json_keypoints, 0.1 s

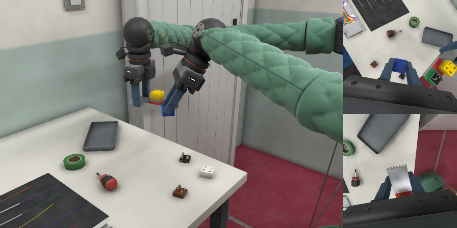R 857 -185 155, 0 0 -100, -64 -77 0, 44. L 809 -12 198, 50 -6 -86, -12 -99 0, 31. Camera 963 734 516, -20 -89 -41, -98 22 0
{"right": {"points": [857.2, -185.4, 275.2, 877.8, -161.1, 155.3, 837.0, -209.9, 155.2]}, "left": {"points": [748.4, -4.5, 301.6, 805.6, -37.2, 198.0, 811.9, 13.8, 198.2]}}

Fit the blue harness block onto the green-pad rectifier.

{"right": {"points": [857.4, -185.6, 275.9, 874.5, -164.9, 156.0, 840.1, -206.0, 155.9]}, "left": {"points": [736.7, -19.0, 318.5, 788.9, -56.3, 215.0, 800.8, -16.5, 215.0]}}
